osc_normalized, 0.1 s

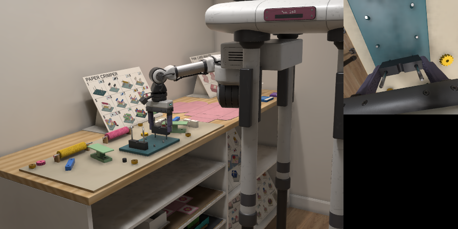R 622 -72 929, 0 1 -100, 100 0 0, 83. Base. Camera -369 1233 1381, 56 -79 -23, -82 -57 -4

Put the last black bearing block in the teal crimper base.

[0.000, -0.001, -0.038, 0.004, -0.007, -0.001, -0.82, 0.000, 0.000, 0.000]
